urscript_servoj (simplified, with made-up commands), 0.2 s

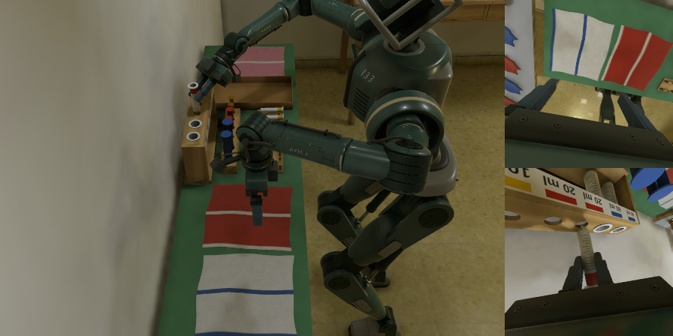R joints 88 53 -97 97 -87 22 -5, 603 -144 227, 60 62 -50, -71 70 1, 21. L joints -20 120 26 108 117 -85 28, 394 368 301, 0 0 -100, 0 -100 0, 110. Torso joints 347. Base. Camera 346 1184 1195, 5 -72 -69, -100 -3 -4
right: servoj([1.5421, 0.9316, -1.6955, 1.6958, -1.5220, 0.3764, -0.0824])
right: rq_move(207)
left: servoj([-0.3495, 2.0882, 0.4588, 1.8797, 2.0497, -1.4814, 0.4951])
left: rq_move(0)
set_torso([0.347])
set_base([0.000, 0.000, 0.0000])

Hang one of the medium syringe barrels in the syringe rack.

right: servoj([1.5331, 0.9297, -1.6982, 1.6933, -1.5285, 0.3678, -0.0823])
right: rq_move(218)
set_base([0.000, 0.000, -0.0001])
